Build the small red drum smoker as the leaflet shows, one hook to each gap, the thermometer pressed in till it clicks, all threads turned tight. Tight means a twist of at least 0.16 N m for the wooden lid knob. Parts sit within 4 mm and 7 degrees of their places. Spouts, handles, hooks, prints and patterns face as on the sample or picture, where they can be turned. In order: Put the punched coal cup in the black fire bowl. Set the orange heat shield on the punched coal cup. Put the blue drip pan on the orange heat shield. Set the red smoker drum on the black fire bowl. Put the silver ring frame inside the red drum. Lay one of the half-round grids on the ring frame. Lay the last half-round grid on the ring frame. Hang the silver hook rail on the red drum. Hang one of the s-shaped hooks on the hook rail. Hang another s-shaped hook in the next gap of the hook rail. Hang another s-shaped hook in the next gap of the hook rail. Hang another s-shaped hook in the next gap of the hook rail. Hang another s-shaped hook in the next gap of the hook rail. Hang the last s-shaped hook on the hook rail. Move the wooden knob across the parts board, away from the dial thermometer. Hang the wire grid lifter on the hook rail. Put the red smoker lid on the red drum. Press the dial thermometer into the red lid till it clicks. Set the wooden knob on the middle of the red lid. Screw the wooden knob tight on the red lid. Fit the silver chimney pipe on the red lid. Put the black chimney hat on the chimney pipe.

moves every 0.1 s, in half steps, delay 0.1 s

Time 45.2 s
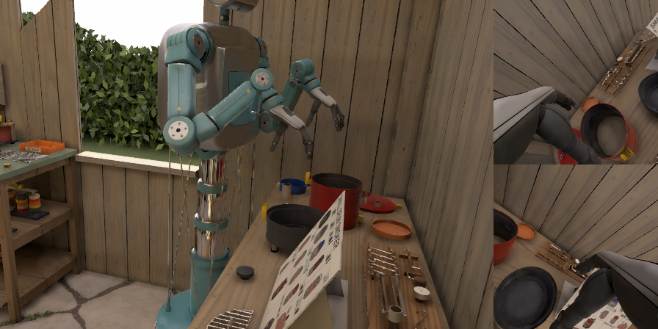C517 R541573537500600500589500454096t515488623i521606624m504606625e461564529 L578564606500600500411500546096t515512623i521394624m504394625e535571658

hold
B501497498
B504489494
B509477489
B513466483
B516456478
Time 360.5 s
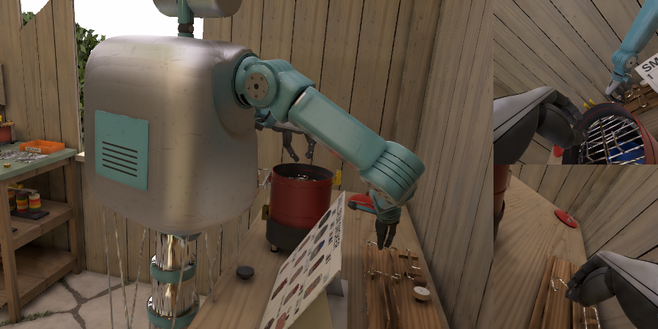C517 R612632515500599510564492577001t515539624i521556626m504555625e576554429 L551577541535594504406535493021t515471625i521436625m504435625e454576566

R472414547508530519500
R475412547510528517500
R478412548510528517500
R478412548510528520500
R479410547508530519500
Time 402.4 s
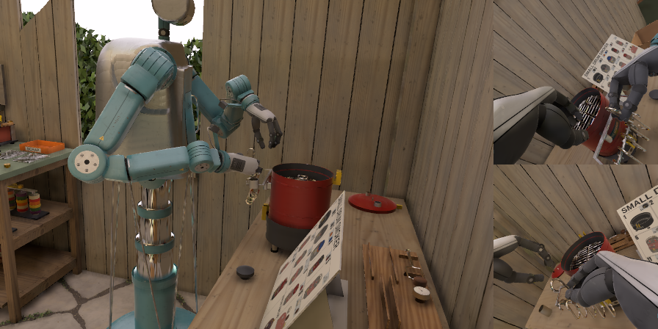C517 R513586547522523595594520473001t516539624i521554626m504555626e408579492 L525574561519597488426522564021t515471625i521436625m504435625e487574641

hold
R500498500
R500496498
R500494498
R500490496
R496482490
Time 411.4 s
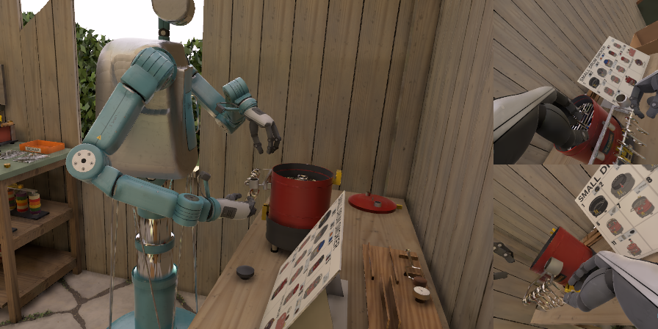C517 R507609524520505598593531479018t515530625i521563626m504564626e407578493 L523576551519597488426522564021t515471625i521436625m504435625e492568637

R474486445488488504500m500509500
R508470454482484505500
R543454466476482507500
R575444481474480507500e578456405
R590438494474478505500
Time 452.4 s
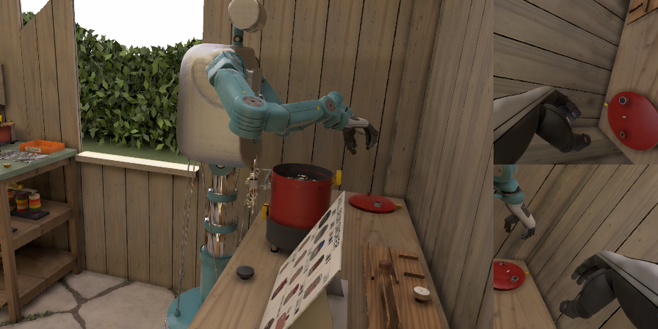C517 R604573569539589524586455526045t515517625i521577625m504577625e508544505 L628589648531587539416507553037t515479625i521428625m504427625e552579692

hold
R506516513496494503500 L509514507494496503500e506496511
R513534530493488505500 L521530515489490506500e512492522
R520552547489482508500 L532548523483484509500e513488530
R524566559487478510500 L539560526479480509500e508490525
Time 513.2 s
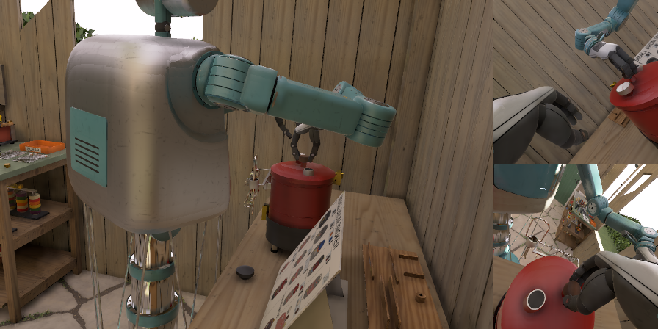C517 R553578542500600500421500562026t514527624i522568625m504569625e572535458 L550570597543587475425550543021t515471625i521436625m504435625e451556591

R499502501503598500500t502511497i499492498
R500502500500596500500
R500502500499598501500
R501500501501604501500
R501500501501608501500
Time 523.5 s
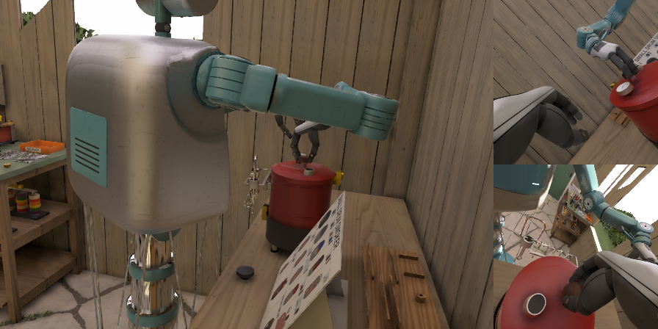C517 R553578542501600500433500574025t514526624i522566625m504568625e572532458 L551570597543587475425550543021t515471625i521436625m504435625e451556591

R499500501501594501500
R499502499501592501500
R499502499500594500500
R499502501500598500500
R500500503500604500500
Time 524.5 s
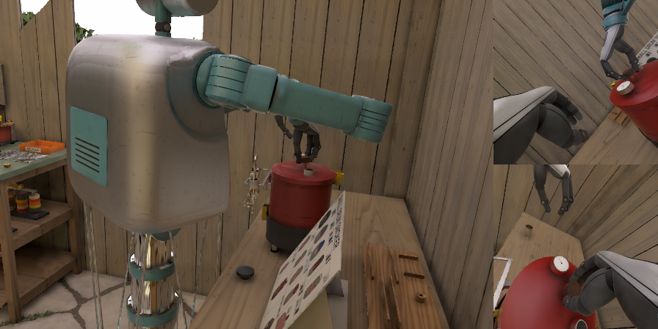C517 R553578543500600501577499564025t514527624i522566625m504568625e571535463 L551570597543587475425550543021t515471625i521436625m504435625e451556591

R500500497497460500500t499499500i500501500m500501500
R500502497500420500500t499498500i500502500m500502500
R500502497500400500500t499498500i500502500m500503500
R500500497500398500500t500497500i500503500m500503500e505470442
R499498499500402500500t500498500
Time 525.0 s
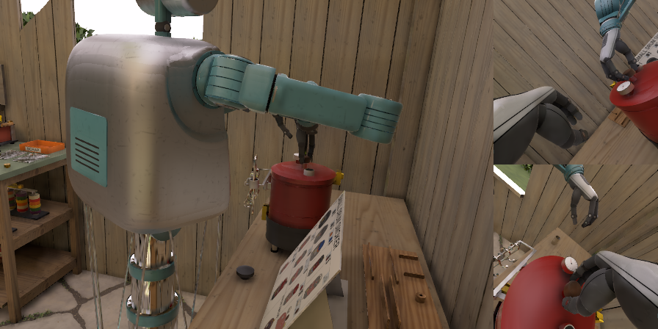C517 R553579542500600500530500595031t514524624i522569625m504571625e572533453 L551570597543587475425550543021t515471625i521436625m504435625e451556591

R501498499500406500500t500498500
R503500500501408501500t501499500i500501500
R503500500501408501500t501499500i500501500
R501500501500404500500t501499500i499501500
R500498500500398500500t501504500i499496500m500495500
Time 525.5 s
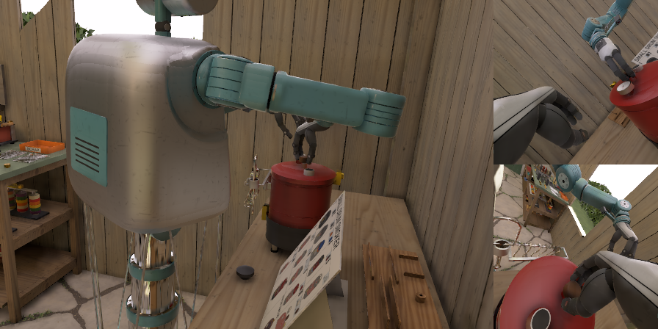C517 R553579542500600500448500586035t515522624i522571625m504572625e573529451 L551570597543587475425550543021t515471625i521436625m504435625e451556591

R500500500500392500500e494504585
R500500500500400500500m500495500
R500498500500430500500t500501500i500501500m501500500
R499498501500466500500t500505499i500498499m500500499
R499500499501500499500t500510498i500495499m500499499
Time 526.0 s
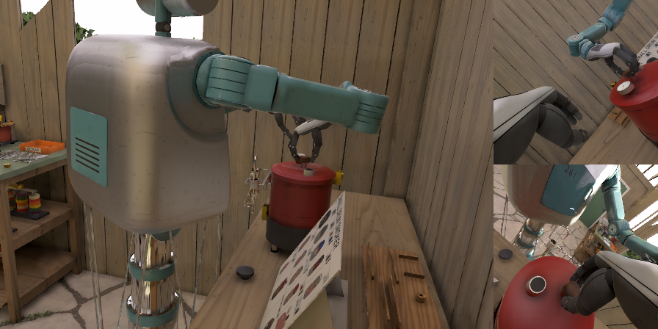C517 R553578542499600500403499524029t516524624i521568625m504568625e571531469 L551570597543587475425550543021t515471625i521436625m504435625e451556591

R499502499500532497500t500507498i500497499m500499499
R500502500499572499500t500505499i500497500m500499500
R500500500500598500500t501506499i500497500m500498500e512490415
R500500500501604501500t501507499i500495500m500497500
R500500500501600501500t502509498i499494498m500496499
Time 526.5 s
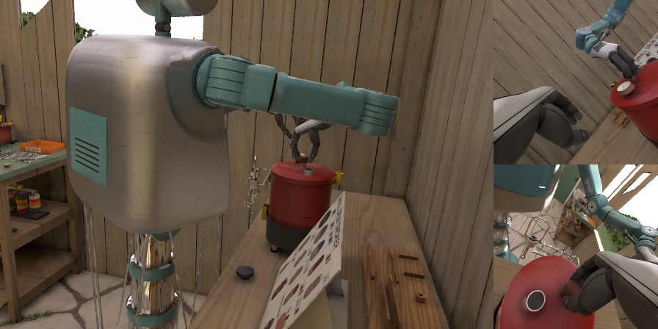C517 R553578542501600500429501570027t515526624i521568625m504569625e573530459 L551570597543587475425550543021t515471625i521436625m504435625e451556591

R499502501501596501500t502509498i499493498
R499502501500590500500t502511498i499492498e499502470
R500502500499590501500e496522490
R500502500499594501500
R501502501501600501500m501496499
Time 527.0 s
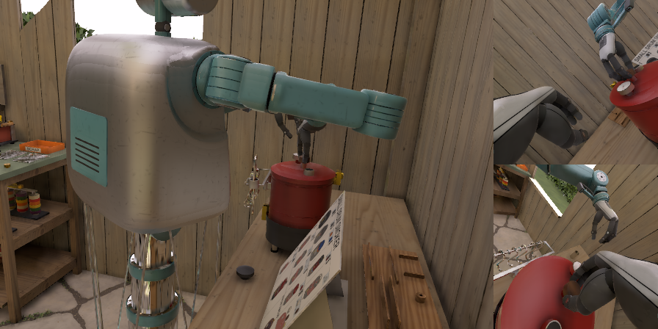C517 R553578542500600499505501600026t515527624i521567625m504568625e573530449 L551570597543587475425550543021t515471625i521436625m504435625e451556591

R501502501501608499500
R501502501500606500500
R501502501500578500500
R501500501500542500500t502507499i500495499m500497499
R500500500499506499500t501502500i500499500m500499500
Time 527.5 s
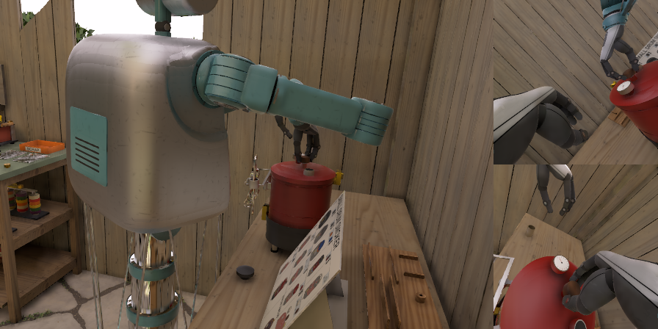C517 R553578543500600501573500568026t515527624i521567625m504568625e571536462 L551570597543587475425550543021t515471625i521436625m504435625e451556591

R500502500499476499500t501500500i500501500m500501500
R500502497500436500500t500499500i500502500m500502500e509480443
R500502497499404501500t500499500i500502500m500503500
R500500497500394500500t499498500i500503500m500503500
R500500497500398500500t499497500i500503500m500503500e503472458
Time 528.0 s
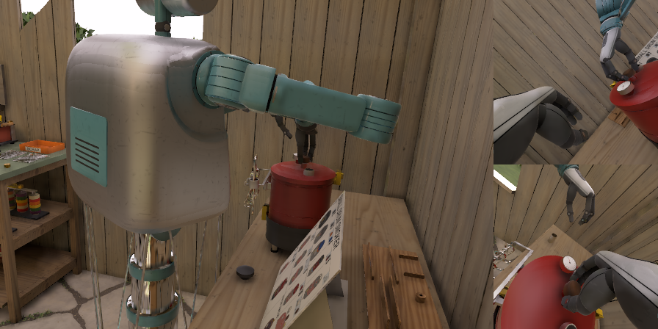C517 R553579542500600499537501593030t516525625i521570626m504571625e572533454 L551570597543587475425550543021t515471625i521436625m504435625e451556591

R501498499500404500500m500501500
R503498500501408501500t500497500
R501500501501406501500
R501500501501404501500
R500498500500400500500t500504500i500497500m500497500
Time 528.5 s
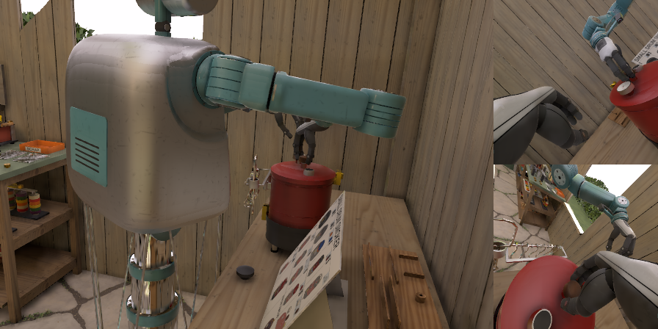C517 R553579542500600500453500588036t515522625i521572626m504572625e573529450 L551570597543587475425550543021t515471625i521436625m504435625e451556591

R500500500500394500500t500506500i500494500m500495500
R500500500500394500500t500506500m500495500e490502589
R500498500500420500500t500502500i500499500m500499500
R500498500501452499500t500506498i499498499m500500499
R500500500501480499500t500512497i499495498m500498499
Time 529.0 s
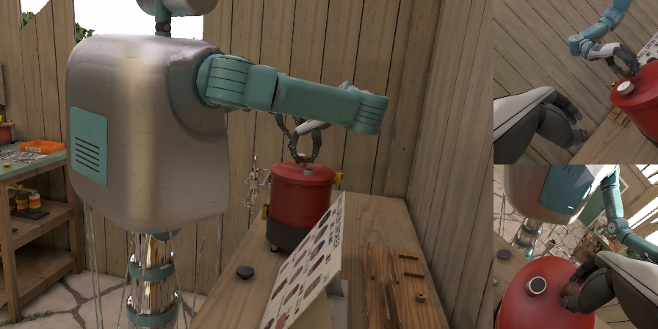C517 R553579542500600500403500526029t516525625i521568626m504568625e571531469 L551570597543587475425550543021t515471625i521436625m504435625e451556591

Rt500513497i499493498m500497499
Rt500510498i500494499
Rt499508498i500495499
hold
R500500500500506500500
R500500500500516500500
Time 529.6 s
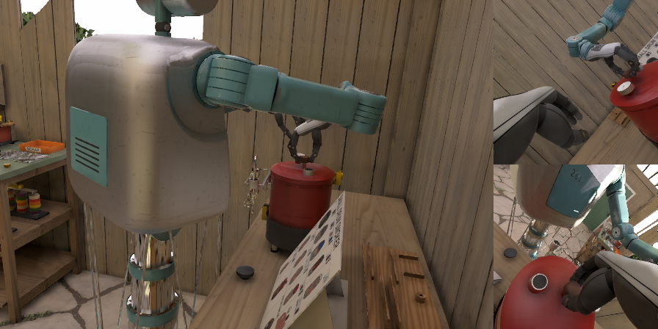C517 R553579542500600501402500521026t516527624i521567625m504568625e570531471 L551570597543587475425550543021t515471625i521436625m504435625e451556591

R500500500500544500500
R499500501499580499500
R500500500500586500500e510490425
R499500499501564501500t501509498i500495499m500496499
R500500500501542501500t502510498i500494499
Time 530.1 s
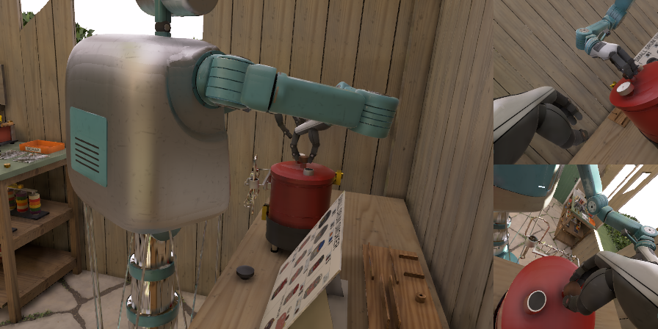C517 R553579542501600500426500567026t514527624i521567625m504569625e572531459 L551570597543587475425550543021t515471625i521436625m504435625e451556591

R499500501501534501500t502511497
R500500500500532500500t502512497i499493498m500494498
R500500500500532500500
R500500500500532500500t502512497
R500500500500532500500i500493498
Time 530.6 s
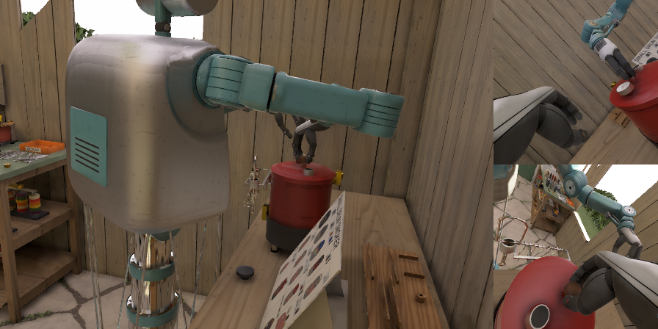C517 R553579542500600501451500587025t514527624i521567625m504568625e573530452 L551570597543587475425550543021t515471625i521436625m504435625e451556591

R500500500500530500500
R500500500500530500500
R500500500500530500500
R500500500499530501500
R500500500499530501500
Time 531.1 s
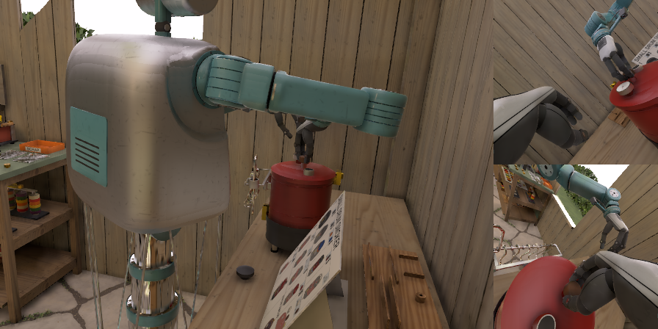C517 R553579543501600501476500597025t514527624i522567625m504568625e573529449 L551570597543587475425550543021t515471625i521436625m504435625e451556591

R500500500500530500500
R501500499500534500500
R501502499500556500500
R500502500500580500500
R499500501500598500500t503513497
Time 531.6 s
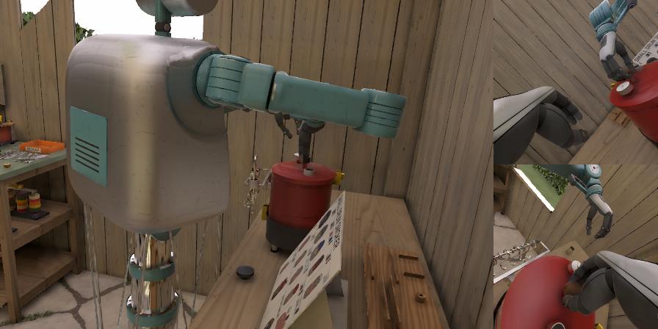C517 R553579542501600500516500599025t514527624i522567625m504568625e573529449 L551570597543587475425550543021t515471625i521436625m504435625e451556591

R500500503501608501500
R500500503501592501500e494512574
R500500500500560500500t502512497
R500500500499522499500t501506499i499496499m500497499
R499500499499492499500t499500500i500501500m500501500
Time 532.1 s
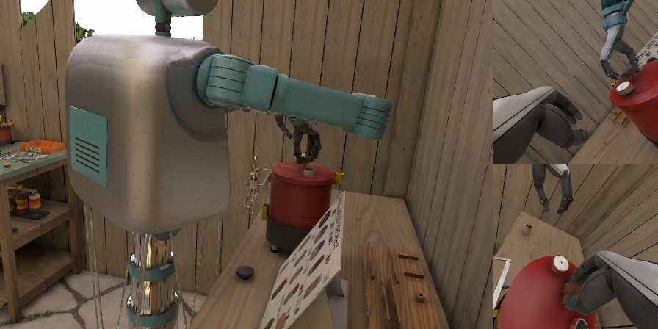C517 R553579543500600501576499565025t515527624i522567625m504568625e572533463 L551570597543587475425550543021t515471625i521436625m504435625e451556591

R499500499500454500500t500499500
R499502499499416501500t500498500i500502500m500502500
R499502496499398501500t500498500i500502500m500502500
R500500497500398500500t500497500i500503500m500503500e505470442
R500498497501404501500m500503500
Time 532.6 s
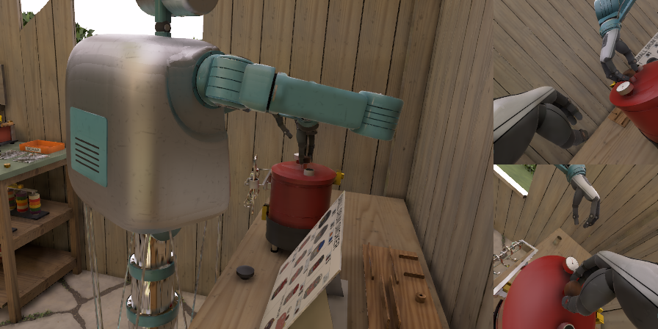C517 R553579542500600499528501596031t515525624i522570625m503571625e573531453 L551570597543587475425550543021t515471625i521436625m504435625e451556591

R500498500501410501500
R501498501501412501500t500498500m501500500
R504498501503410500500t500498500
R503498500500406500500i499501500
R500500500500402500500t500504500i499497500m500496500
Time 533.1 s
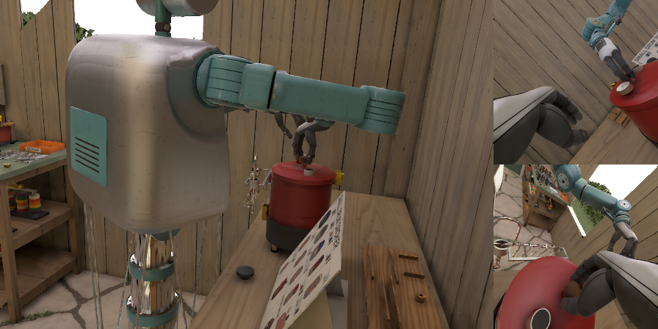C517 R553579542500600500449500586035t515522624i522572625m504573625e573528451 L551570597543587475425550543021t515471625i521436625m504435625e451556591

R497500500500396500500t500505500i499496500m500495500
R500500500500400500500i500496500m500495500e490502586
R500500500500426500500t499500500i500499500m500499500
R500500500501462499500t500504499i500499500
R499500499501496499500t500509498i500496499m500499499
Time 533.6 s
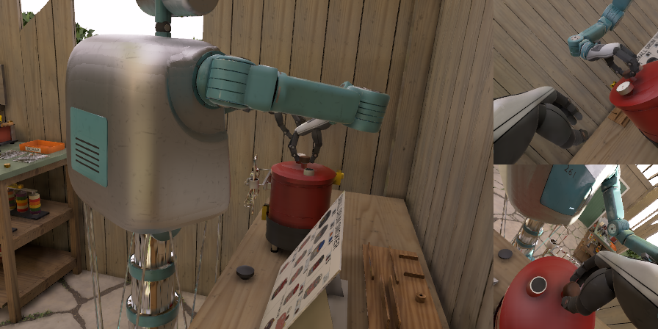C517 R553579542499600500403499525029t515524625i521568625m504568625e571530469 L551570597543587475425550543021t515471625i521436625m504435625e451556591

R500500500499528499500t501514497i500493499m500497499
R499500501499570499500t500509498i500496499m500498499
R499500501500590500500i500496499m500496499
R499500499501572501500t501508498i499495499e507486439
R500500500501546501500t502509498i499494499
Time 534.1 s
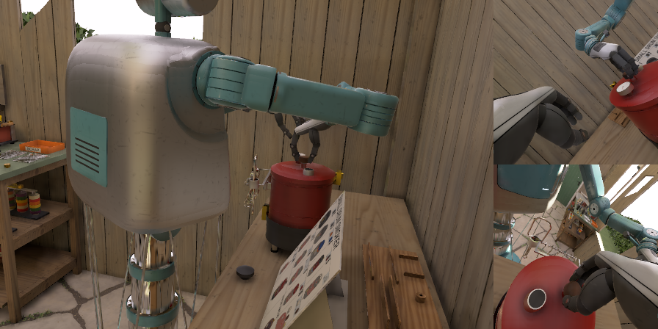C517 R553579542500600500424500565026t514527624i521567625m504569625e572530460 L551570597543587475425550543021t515471625i521436625m504435625e451556591

R500500500500534500500t502511498m500495499
R500500500500532500500t502508498i500495498m500496499
R500500500500532500500
R500500500500532500500i500495499
R500500500500540500500
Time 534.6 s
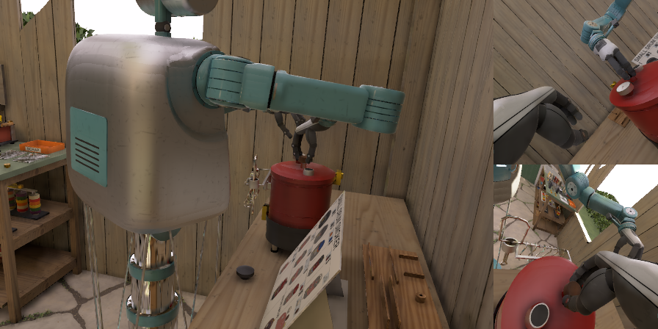C517 R553579542500600500448500586026t515527624i521567625m504568625e573528452 L551570597543587475425550543021t515471625i521436625m504435625e451556591

R500500500500560500500
R500502500499576501500e499508482
R500500500499572501500e497524491
R500500500500554500500t501509498i499494498
R500500500500538500500t501510498i499493498m500495499
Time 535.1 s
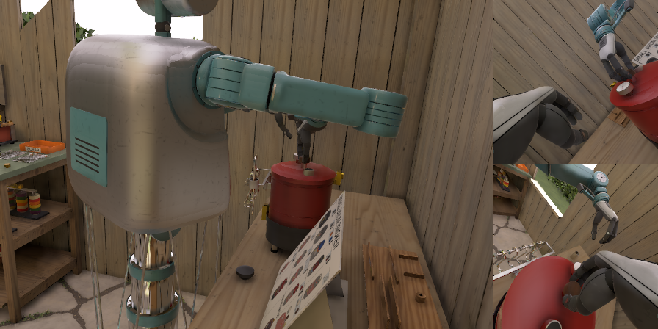C517 R553579543500600500500500600026t515527624i521567625m504569625e573529448 L551570597543587475425550543021t515471625i521436625m504435625e451556591

R500500500500534500500t501509498i499494498m500496499
R500500500500534500500t501507499i500495499
R501500501500532500500
R503500500500532500500
R500500500500552500500t501508498
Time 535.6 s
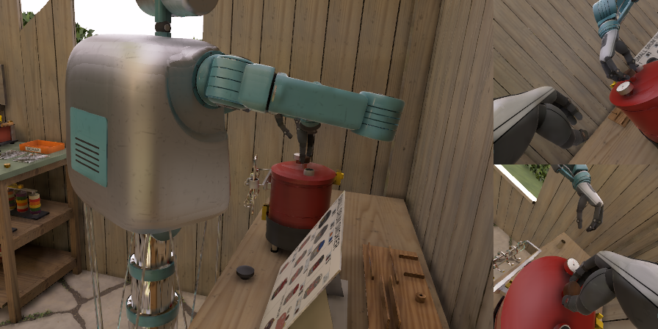C517 R553579543500600500528500596026t515527624i521567625m504568625e573531451 L551570597543587475425550543021t515471625i521436625m504435625e451556591

R500502500500584500500
R500500500500584500500e492514569
R500500500500560500500t501508498
R500500500500524500500t500504499i500497499m500498499
R499500499500492500500t501500500i500501500m500501500
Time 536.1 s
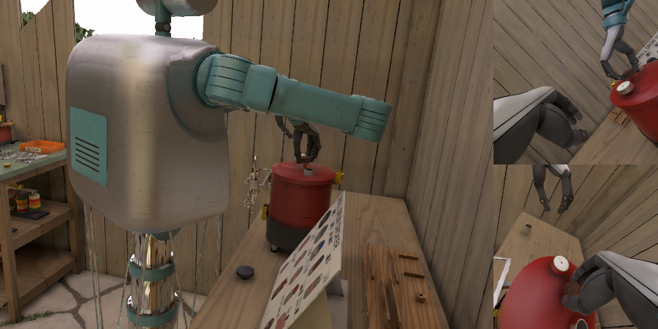C517 R553579543500600501577499563026t515527624i521567625m504568625e571535463 L551570597543587475425550543021t515471625i521436625m504435625e451556591

R499500499500454500500t500499500
R499502499499416501500t500498500i500502500m500502500
R500502497500398500500t499497500i500502500m500502500e506474426
R500500497500398500500t499496500i500503500m500503500
R500498497500404500500e503470469
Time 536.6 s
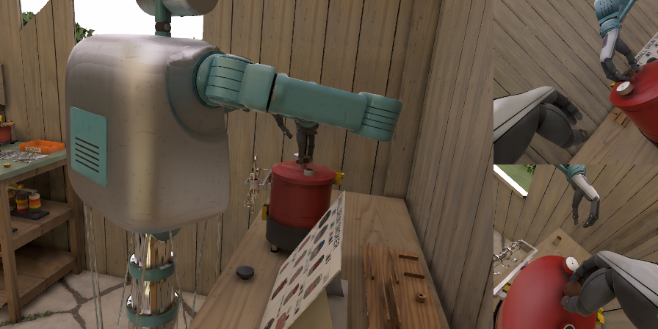C517 R553579542500600500528500596031t516524624i522570625m504571625e572532452 L551570597543587475425550543021t515471625i521436625m504435625e451556591

R500498500501406501500t500498500m500501500
R503498500501408501500t500499500
R503498500501406501500t500499500i500501500
R500500500500404500500
R500500500500398500500t500505500i500495500m500495500
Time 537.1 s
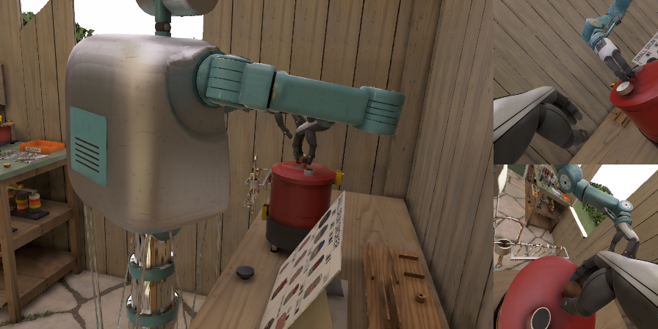C517 R553579542500600500447500585036t515522624i522572625m504573625e573528451 L551570597543587475425550543021t515471625i521436625m504435625e451556591

R500500500500392500500t500505500i500495500
R500498500501402501500m500495500
R499500501500434500500t499500500i499500500m501500500e490496561
R499500501501464499500t500504499i499498499m501499499
Rt500510498i499495499m500498499
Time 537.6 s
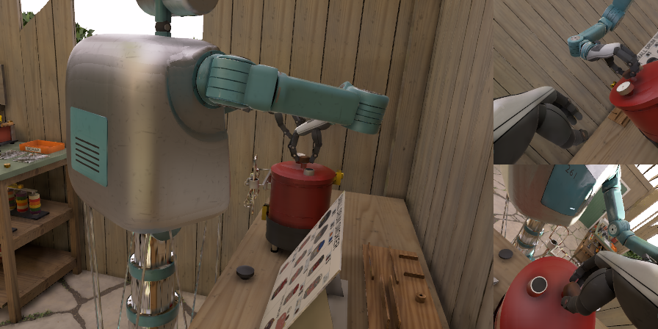C517 R553579542500600500403499524029t516524624i521568625m504569626e571531469 L551570597543587475425550543021t515471625i521436625m504435625e451556591

Rt500509498i500496499m500498499
R500500500499500499500t500506499i500498500
Rt500507498i500497499m500498499
R500500500500502500500
R500500500500510500500t500508498i500495499m500496499
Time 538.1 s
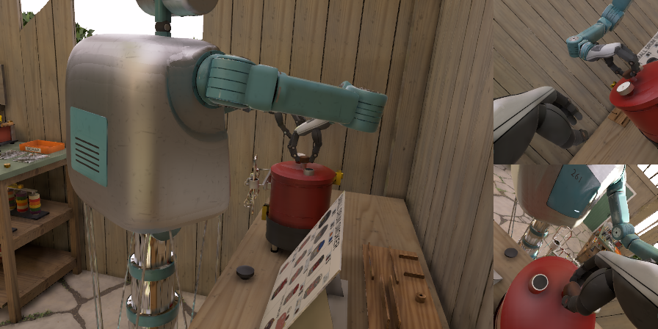C517 R553579542500600500402500520026t516526624i521567625m504568625e571530471 L551570597543587475425550543021t515471625i521436625m504435625e451556591

R500500500500526500500
R500500500500558500500
R500500500500592500500
R499500499500604500500e510484414
R499500499500602500500t501510498i500494499
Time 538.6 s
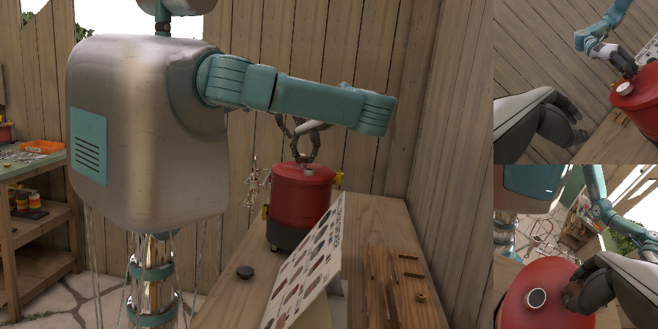C517 R553579542501600500424500565026t515526624i521566625m504568625e572531461 L551570597543587475425550543021t515471625i521436625m504435625e451556591

R500500500501596501500t502512498m500495499
R499502501501592501500i499493498
R497502500500590500500t502512497i499493498e496520484
R500502500500592500500
R501502501500598500500
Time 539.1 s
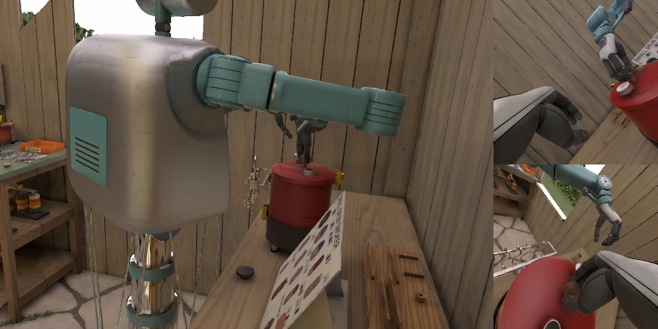C517 R552579543500600500498500600025t515527624i521566625m504568625e573529449 L551570597543587475425550543021t515471625i521436625m504435625e451556591

R501502501500604500500
R501502501500610500500
R500500500500590500500
R501500499500558500500t501510498
R500500497500520500500t501504499i500497499m500498499
